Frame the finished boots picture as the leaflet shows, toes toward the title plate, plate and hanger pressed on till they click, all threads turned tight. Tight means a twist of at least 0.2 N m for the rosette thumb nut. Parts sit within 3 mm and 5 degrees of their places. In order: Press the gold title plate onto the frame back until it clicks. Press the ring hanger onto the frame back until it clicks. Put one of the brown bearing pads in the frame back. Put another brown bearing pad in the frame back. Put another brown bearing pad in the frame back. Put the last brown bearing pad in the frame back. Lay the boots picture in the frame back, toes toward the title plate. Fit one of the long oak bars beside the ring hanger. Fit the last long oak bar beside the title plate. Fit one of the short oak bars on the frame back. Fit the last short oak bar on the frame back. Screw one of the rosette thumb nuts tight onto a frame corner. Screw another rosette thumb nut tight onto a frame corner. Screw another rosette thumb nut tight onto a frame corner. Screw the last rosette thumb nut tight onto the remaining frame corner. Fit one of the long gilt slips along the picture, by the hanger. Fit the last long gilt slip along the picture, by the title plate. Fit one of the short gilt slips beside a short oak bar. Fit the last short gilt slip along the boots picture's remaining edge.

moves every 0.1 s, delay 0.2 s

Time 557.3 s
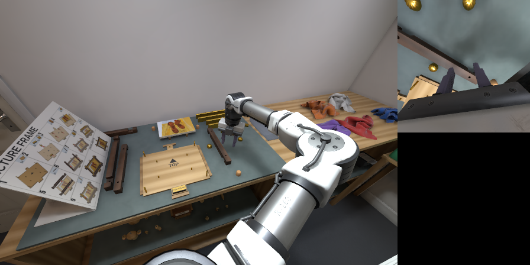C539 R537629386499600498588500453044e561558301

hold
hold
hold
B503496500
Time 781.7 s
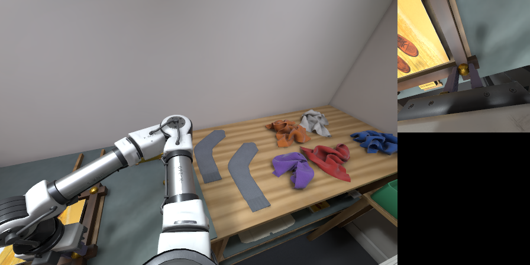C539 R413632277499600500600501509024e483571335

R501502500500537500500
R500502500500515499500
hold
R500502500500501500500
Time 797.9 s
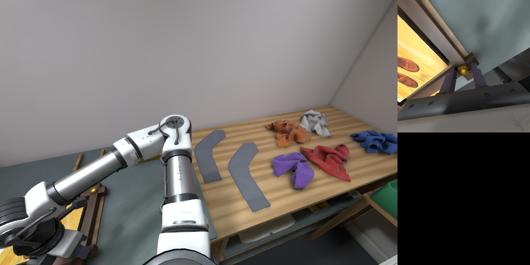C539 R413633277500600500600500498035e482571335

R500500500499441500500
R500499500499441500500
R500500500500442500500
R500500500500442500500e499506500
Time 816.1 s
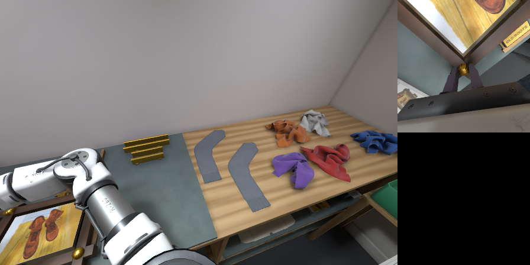C539 R351632258500600500593500463025e427578307

hold
hold
R500500500500500500510
hold
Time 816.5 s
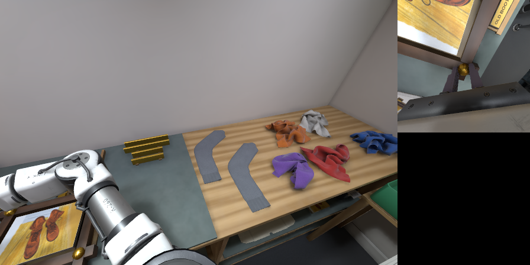C539 R351633258500600500577500436025e427579307

hold
hold
R500500500500496500500
R500500500499475500500
R500500500499453500500
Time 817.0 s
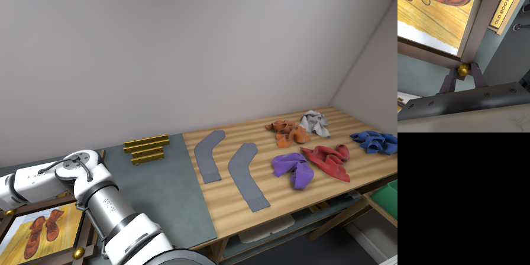C539 R351633258500600500577500436035e427579307

R500500500500441500500
R500500500500438500500
R500500500499437500500
R500500500499437500500
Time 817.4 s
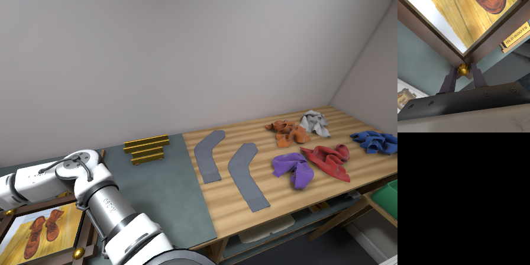C539 R351633258500600500599500486035e427579307

R500500500500437500500e500504500
R500500500500438500500
R500500500499438500500
R500500500499437500500
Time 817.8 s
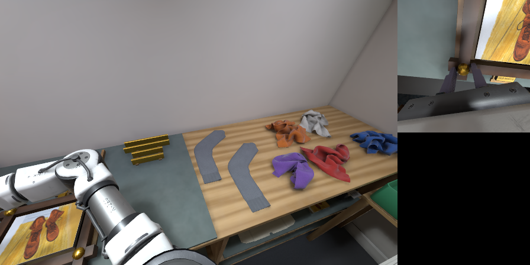C539 R351632258500600500572500569035e427579307

R500500500500437500500
R500500500500438500500
R500500500500438500500
R500500500499437500500e501503501
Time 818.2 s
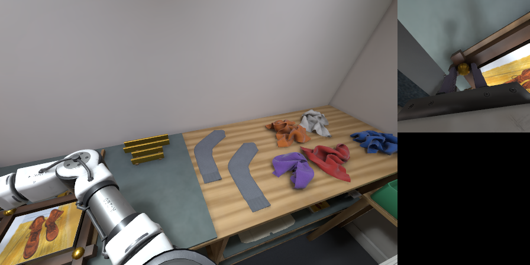C539 R351632258500600500491500600035e427579307

R500500500499437499500
R500500500500438499500
R500500500500438500500
R500500500499438500500
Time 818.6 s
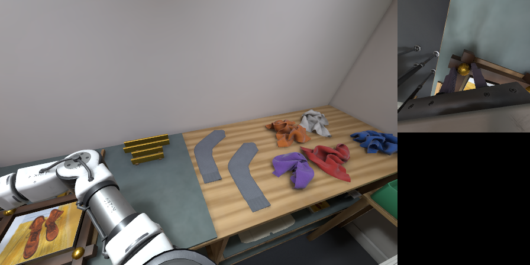C539 R351632258500600499416501555035e427579307

R500500500499437500500
R500500500500437500500e499504500
R500500500500438500500
R500501500499438499500
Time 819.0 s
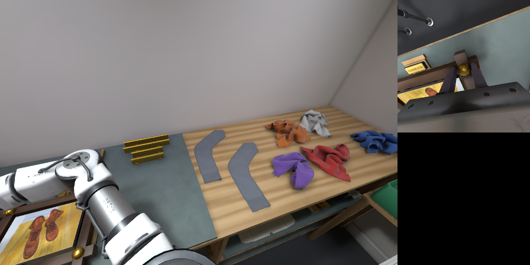C539 R351632258500600499405500469035e427579307

R500501500499437499500
R500500500500437500500
R500500499500438500500
R500500500500442500465
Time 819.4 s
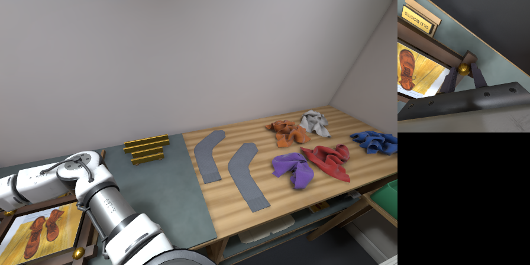C539 R351633258500600499466500406035e427580307

R500500500499462500500
hold
R500500500500498500500
hold
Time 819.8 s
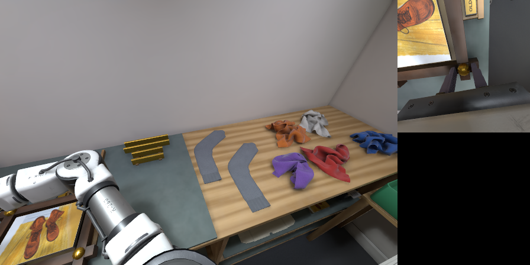C539 R351633258500600500537500407035e427580307

hold
R500500500500504500500
R500500500500525500500e500503500
R500500500501548500500
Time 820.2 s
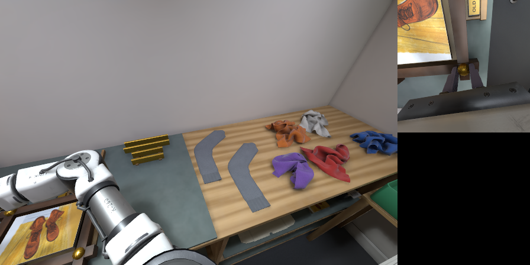C539 R351633258500600500542500409025e427580307

R500500500501560500500
R500500500501562500500
R500500500501562500500
R500500500501563500500e500502500
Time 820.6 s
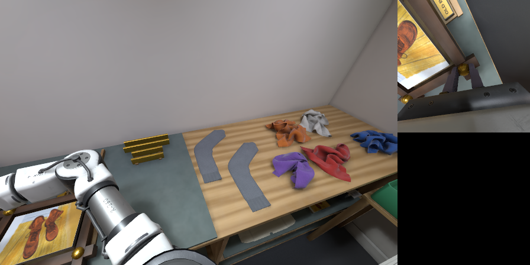C539 R351632258500600499487499401025e427579307

R500500500501563500500
R500500500501562500500
R500500500501562500500
R500500500501563500500
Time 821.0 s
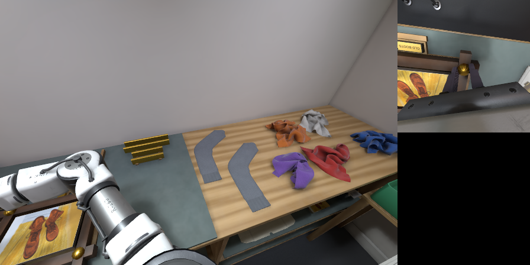C539 R351632258500600499414499449025e427580307

R500500500501563499500
R500500500501563499500
R500500500501562500500e500503500
R501500500500562500500
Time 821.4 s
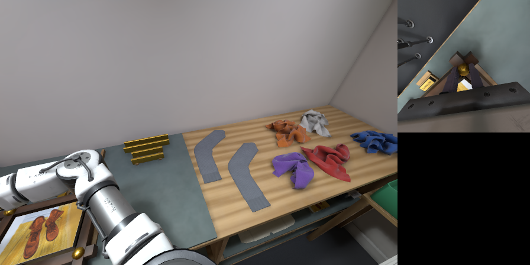C539 R351632258500600499406500535025e427579307

R501500500500563500500
R501500500501563500500
R501500500501562500500
R501500500501562500500
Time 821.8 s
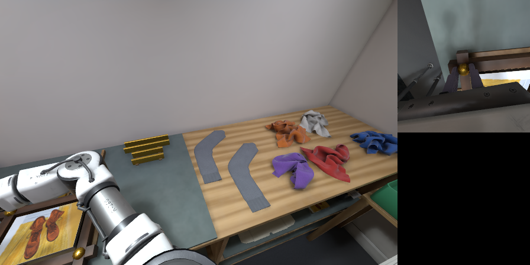C539 R351633258500600499469501595025e427580307

R501500500501563500500
R501500500501563500500
R501500500501562500500
R501500500501562499500
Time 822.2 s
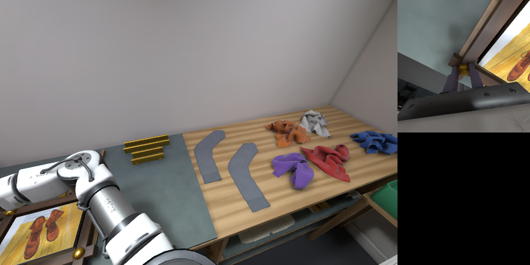C539 R351633258500600499555501583025e427580307

R501500500501563499500
R500500500501563499500e498502498
R500500500501562499500
R500500500500558500500
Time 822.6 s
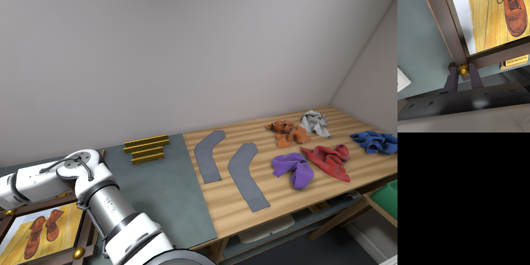C539 R351633258499600499600501508025e427579307

R500500500500538500500
hold
R500500500500503500500
hold
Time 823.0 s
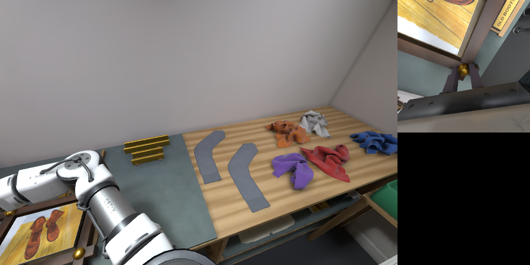C539 R351634258500600500578500437025e427580307

hold
R500500500500500500510
hold
hold
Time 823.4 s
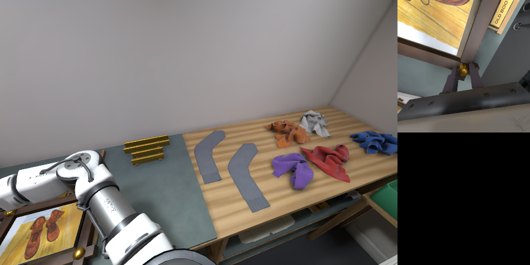C539 R351633258500600500576500435025e427580307

hold
R500500500500495500500
R500500500500475500500
R500500500500452499500
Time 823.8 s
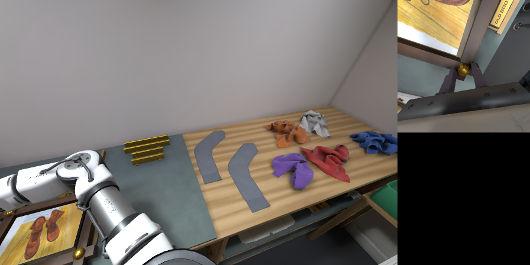C539 R351633258500600500577500436035e427580307

R500500500499440499500
R500500500499438500500
R500500500499438500500
R500500500500437500500
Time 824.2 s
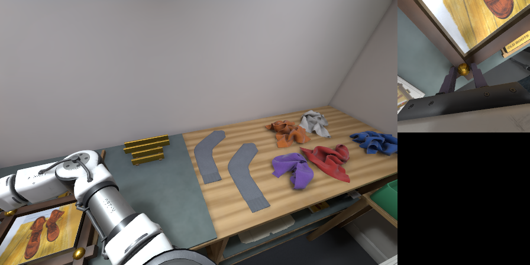C539 R351634258501600499600499498035e427579307

R500500500500437500500e500502500
R500500500500438500500
R500500500499438500500
R500500500499437500500
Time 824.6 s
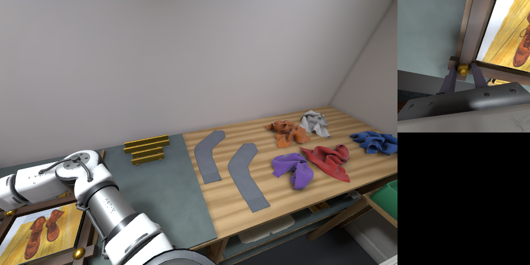C539 R351633258500600500572500569035e427579307

R500500500499437500500
R500500500500438500500
R500500500500438500500e499504500
R500500500500437500500
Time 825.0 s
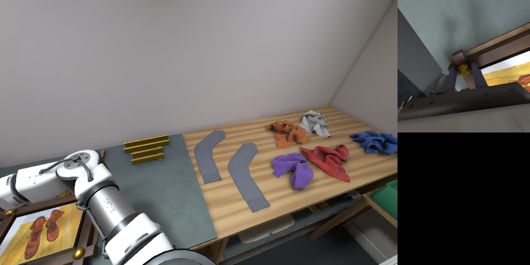C539 R351633258500600499480501598035e427579307

R500500500499437499500
R500500500499438499500
R500500500499438500500
R500500500500438500500
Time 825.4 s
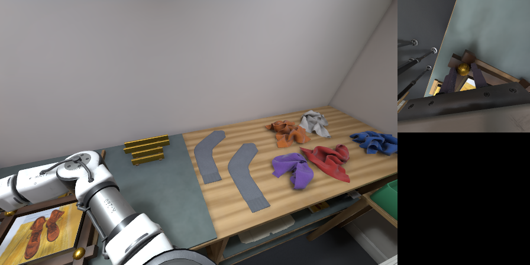C539 R351634258500600500411500545035e427580307

R500500500500437500500
R500500499499437500500
R500500500499438500500e499504500
R500500500500438500500
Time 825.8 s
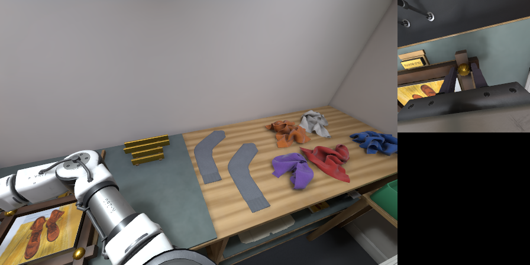C539 R351634258500600500409500458035e427579307

R500500500500437499500
R500500500500437499500
R500500500499438500500
R500500500499442500465
